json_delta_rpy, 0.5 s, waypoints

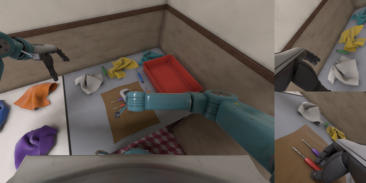R 414 59 18, 1 1 -100, 91 41 1, 22, tips 15 28 125, 21 63 126, 4 65 125. L 481 335 220, 0 0 -100, -100 0 0, 96, tips 15 12 123, 21 -106 124, 4 -106 125. Base. Head 0 57. Camera 143 0 555, 54 0 -84, 0 -100 0

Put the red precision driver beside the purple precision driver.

{"right": {"position": {"x": 0.5, "y": -0.2, "z": 13.2}, "rotation": {"roll": 0.0, "pitch": 0.1, "yaw": 0.0}, "thumb": {"thumb_x": 0.2, "thumb_y": -0.2, "thumb_z": 0.0}, "index": {"index_x": 0.0, "index_y": 0.1, "index_z": 0.0}, "middle": {"middle_x": 0.0, "middle_y": -0.8, "middle_z": 1.0}}, "left": {"position": {"x": 0.1, "y": 0.0, "z": 0.0}}, "base": {"forward": -0.2, "left": 0.0, "turn_left": 0.0}}
